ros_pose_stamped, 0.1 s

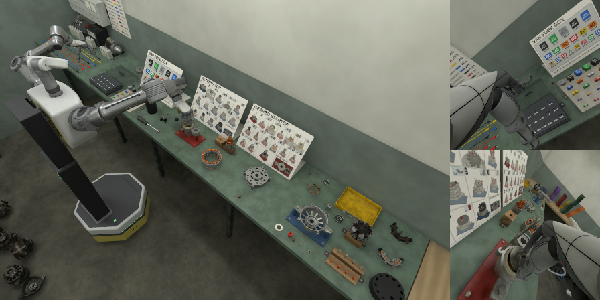R 573 -416 138, -10 -6 -99, -2 -100 6, 5, tips 17 36 123, 18 66 124, 7 48 68, -11 46 60. L 432 457 305, 0 0 -100, -100 0 0, 104, tips 9 10 133, 25 -112 135, 6 -113 135, -11 -113 131. Base. Camera -186 -1386 1254, 50 42 -76, 66 -75 2
right_pose: {position: {x: 0.5728, y: -0.4161, z: 0.1375}, orientation: {x: 0.998, y: -0.013, z: -0.050, w: 0.030}}
right_gripper: {position: 0.0052}
right_thumb: {thumb_x: 0.0172, thumb_y: 0.0357, thumb_z: 0.1228}
right_index: {index_x: 0.0183, index_y: 0.0658, index_z: 0.1244}
right_middle: {middle_x: 0.0071, middle_y: 0.0485, middle_z: 0.0675}
right_ring: {ring_x: -0.0109, ring_y: 0.0465, ring_z: 0.0604}
left_pose: {position: {x: 0.4318, y: 0.4573, z: 0.3050}, orientation: {x: -0.707, y: 0.707, z: -0.001, w: 0.001}}
left_gripper: {position: 0.1037}
left_thumb: {thumb_x: 0.0088, thumb_y: 0.0099, thumb_z: 0.1331}
left_index: {index_x: 0.0249, index_y: -0.1125, index_z: 0.1348}
left_middle: {middle_x: 0.0065, middle_y: -0.1126, middle_z: 0.1353}
left_ring: {ring_x: -0.0114, ring_y: -0.1133, ring_z: 0.1313}
base: {forward: 0.0000, left: 0.0000, turn_left: 0.000}

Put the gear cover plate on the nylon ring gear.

right_pose: {position: {x: 0.5731, y: -0.4154, z: 0.1359}, orientation: {x: 0.999, y: -0.013, z: -0.034, w: 0.030}}
right_gripper: {position: 0.0000}
right_thumb: {thumb_x: 0.0152, thumb_y: 0.0487, thumb_z: 0.1178}
right_index: {index_x: 0.0203, index_y: 0.0527, index_z: 0.1183}
right_ring: {ring_x: -0.0108, ring_y: 0.0461, ring_z: 0.0611}
left_pose: {position: {x: 0.4317, y: 0.4571, z: 0.3052}, orientation: {x: -0.707, y: 0.707, z: -0.001, w: 0.001}}
base: {forward: 0.0000, left: 0.0002, turn_left: 0.000}
